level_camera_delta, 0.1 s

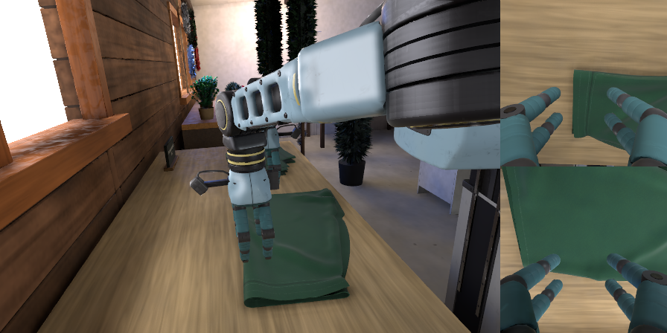R 26 287 776, -1 100 0, 10 0 -99, 55, tips 19 -36 131, 19 36 131, -19 36 131, -19 -36 131. L -14 289 471, 1 100 0, -13 0 99, 55, tips 19 36 131, 19 -35 131, -19 -35 131, -19 35 131. Base. Camera 412, -2 31 95, 100 6 0

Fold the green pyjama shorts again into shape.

R522500447500500501501t500499500i500501500m500500500r500499500 L498504502500501499501t500500500i500499500m500499500r500501500 B500500500
